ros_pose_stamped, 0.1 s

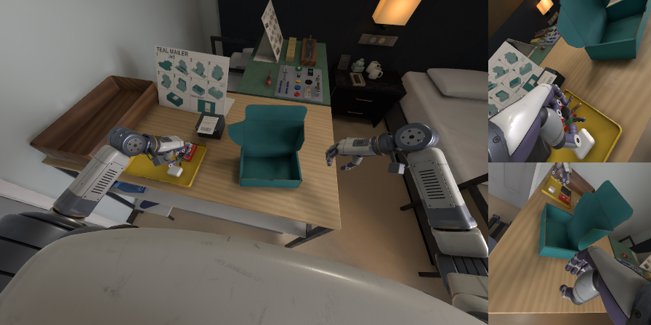R 499 -256 1027, -1 0 -100, 34 94 -1, 31, tips 15 24 124, 21 70 125, 4 70 126, -12 70 122, -27 72 109. L 436 338 985, 0 1 -100, -89 46 0, 27, tips 16 -18 107, 17 -75 107, 6 -45 63, -10 -43 56, -22 -42 51. Base. Head 11 57. Camera 118 14 1543, 53 11 -84, 20 -98 0
right_pose: {position: {x: 0.4986, y: -0.2564, z: 1.0275}, orientation: {x: -0.175, y: -0.985, z: 0.002, w: 0.006}}
right_gripper: {position: 0.0306}
right_thumb: {thumb_x: 0.0148, thumb_y: 0.0241, thumb_z: 0.1239}
right_index: {index_x: 0.0210, index_y: 0.0695, index_z: 0.1254}
right_middle: {middle_x: 0.0040, middle_y: 0.0700, middle_z: 0.1255}
right_ring: {ring_x: -0.0124, ring_y: 0.0703, ring_z: 0.1216}
right_little: {little_x: -0.0270, little_y: 0.0723, little_z: 0.1093}
left_pose: {position: {x: 0.4364, y: 0.3381, z: 0.9846}, orientation: {x: -0.518, y: 0.855, z: 0.004, w: 0.002}}
left_gripper: {position: 0.0267}
left_thumb: {thumb_x: 0.0164, thumb_y: -0.0183, thumb_z: 0.1069}
left_index: {index_x: 0.0167, index_y: -0.0753, index_z: 0.1070}
left_middle: {middle_x: 0.0063, middle_y: -0.0447, middle_z: 0.0630}
left_ring: {ring_x: -0.0099, ring_y: -0.0425, ring_z: 0.0560}
left_little: {little_x: -0.0217, little_y: -0.0418, little_z: 0.0506}
base: {forward: 0.0000, left: 0.0000, turn_left: 0.000}
head: {pan: 0.199, tilt: 1.001}

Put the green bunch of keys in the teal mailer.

right_pose: {position: {x: 0.4985, y: -0.2563, z: 1.0276}, orientation: {x: -0.175, y: -0.985, z: 0.001, w: 0.006}}
right_gripper: {position: 0.0308}
right_thumb: {thumb_x: 0.0149, thumb_y: 0.0238, thumb_z: 0.1240}
right_middle: {middle_x: 0.0040, middle_y: 0.0693, middle_z: 0.1248}
right_ring: {ring_x: -0.0125, ring_y: 0.0708, ring_z: 0.1217}
right_little: {little_x: -0.0270, little_y: 0.0721, little_z: 0.1093}
left_pose: {position: {x: 0.4374, y: 0.2769, z: 0.9926}, orientation: {x: -0.438, y: 0.899, z: 0.001, w: -0.003}}
left_gripper: {position: 0.0111}
left_thumb: {thumb_x: 0.0163, thumb_y: -0.0240, thumb_z: 0.1050}
left_index: {index_x: 0.0172, index_y: -0.0701, index_z: 0.1057}
left_middle: {middle_x: 0.0063, middle_y: -0.0442, middle_z: 0.0637}
left_ring: {ring_x: -0.0101, ring_y: -0.0428, ring_z: 0.0559}
left_little: {little_x: -0.0212, little_y: -0.0413, little_z: 0.0509}
base: {forward: 0.0000, left: -0.0001, turn_left: 0.000}
